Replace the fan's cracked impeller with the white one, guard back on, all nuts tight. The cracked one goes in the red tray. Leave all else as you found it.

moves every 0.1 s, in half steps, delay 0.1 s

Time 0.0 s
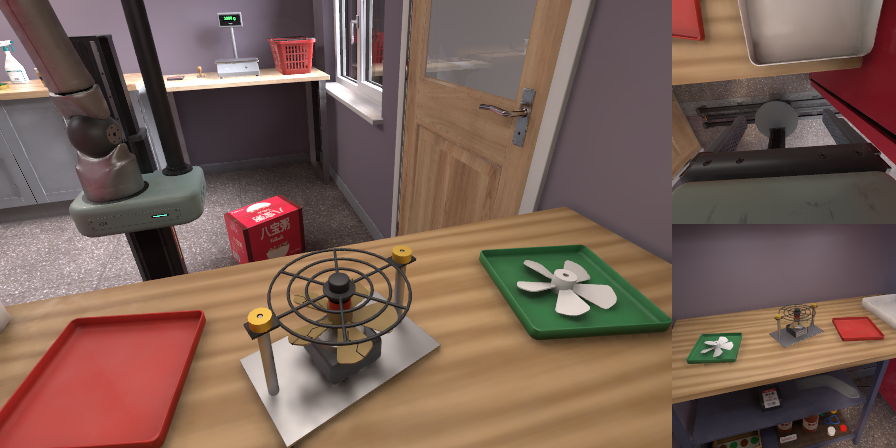C530 R344555374500600500403500474110e342466460

hold
B500503500
B500510500
B500519500
B500528500
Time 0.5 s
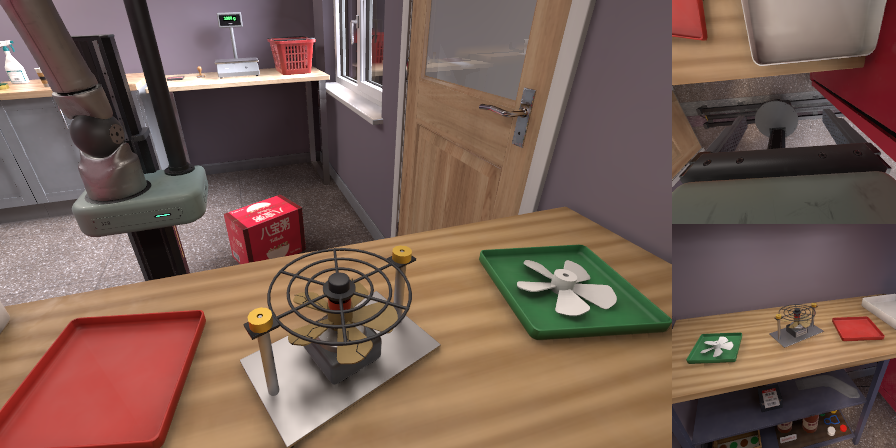C530 R346555375500600500403500474110e344466460

B500537501
B500545501
B500552500
B500558500
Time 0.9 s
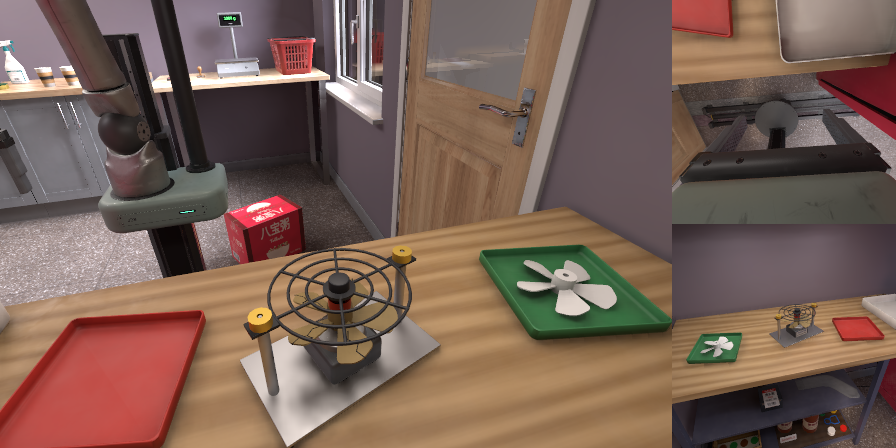C530 R366555380500600500404500474110e365466466

B500562501
B500565501
B500567501
B500567501
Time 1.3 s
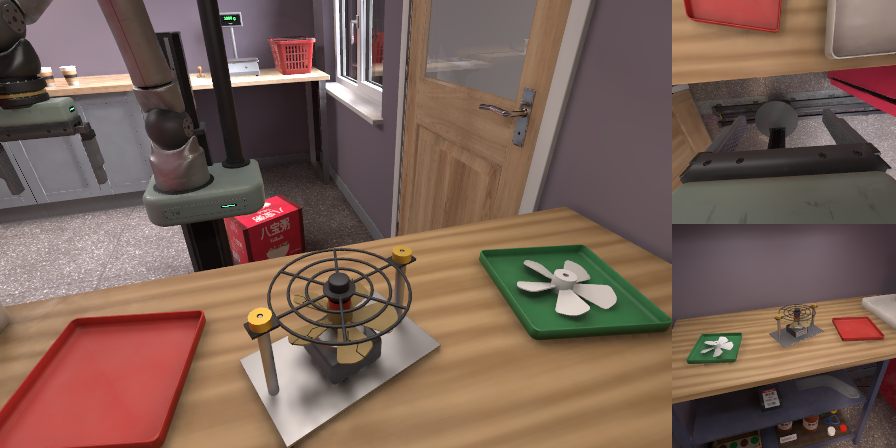C530 R391555387500600500404500473110e385466471

B500566501
B500564500
B501560500
B501555501
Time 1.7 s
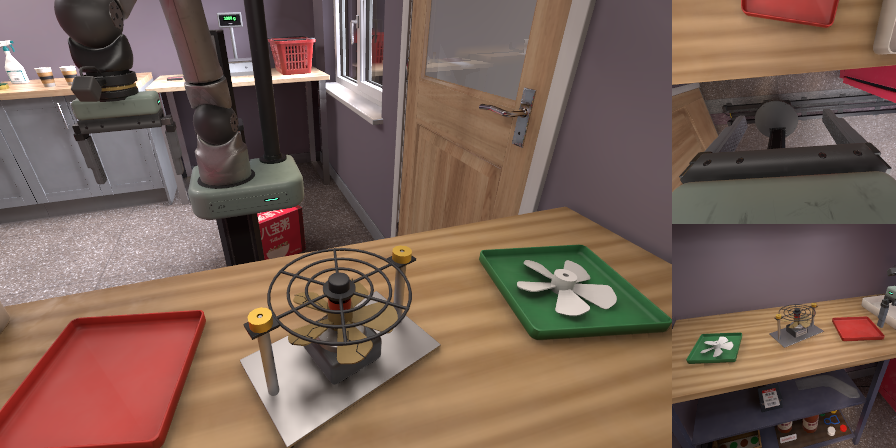C530 R419555395500600500404500473110e414466479

B500549501
B500543500
B500535500
B500526500
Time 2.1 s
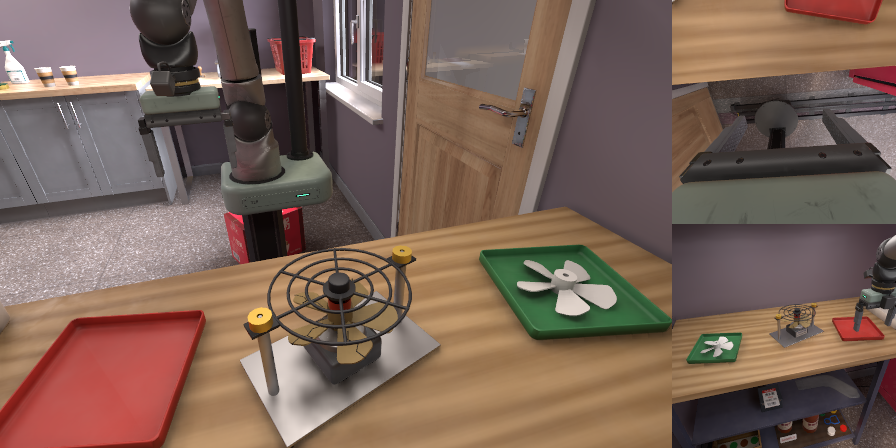C530 R440555400500600500404500473110e436466485

B500516500
B500507500
hold
hold
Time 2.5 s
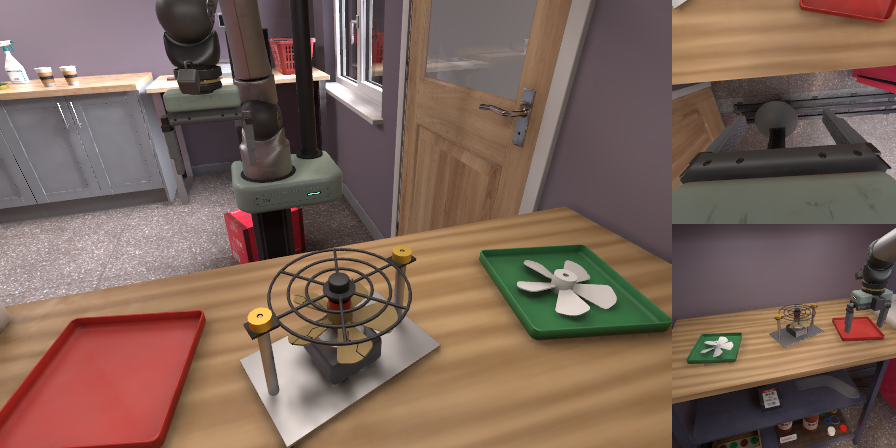C530 R446555402500600500404500473110e444466487

hold
hold
R500502500e500488496
Re499480491
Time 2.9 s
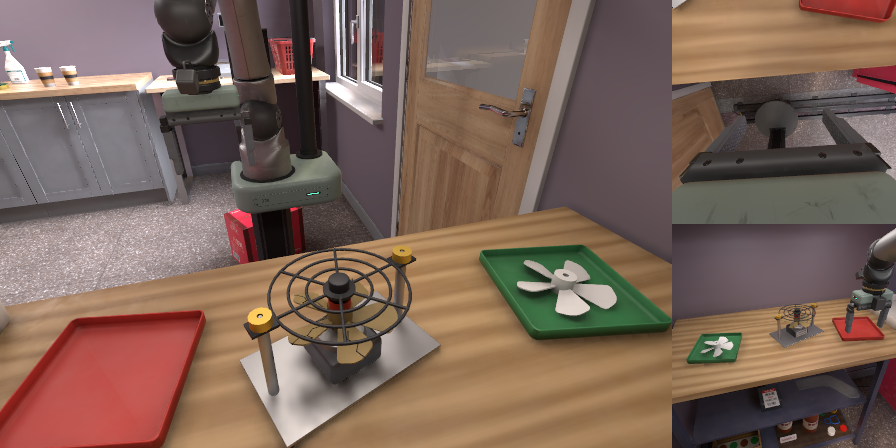C530 R445555402500600500404500473110e443466487

Re498474489
Re497472488
Re498468485
Re499466484
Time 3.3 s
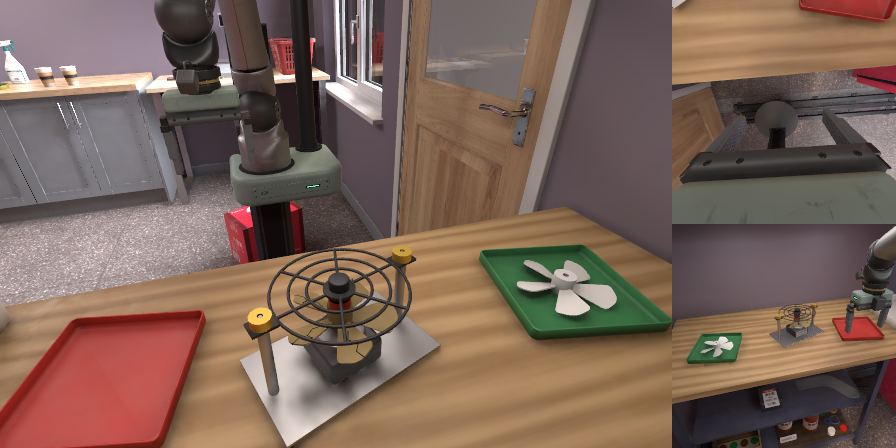C530 R445555402500600500404500473110e443461485

Re498466482
Re498466482
Re497466480
Re498468482
